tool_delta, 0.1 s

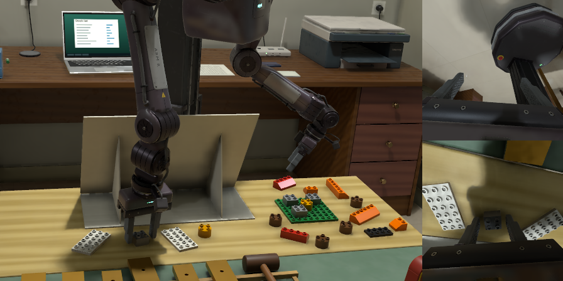R -114 710 1294, -9 98 15, -87 0 -50, 49. L 335 829 2083, -50 87 -1, -17 -10 -98, 110. Base. Camera 1472, 2 34 94, 100 -6 0

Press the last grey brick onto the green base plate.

R499500502500500500500 L500500500500500500500 B500500500
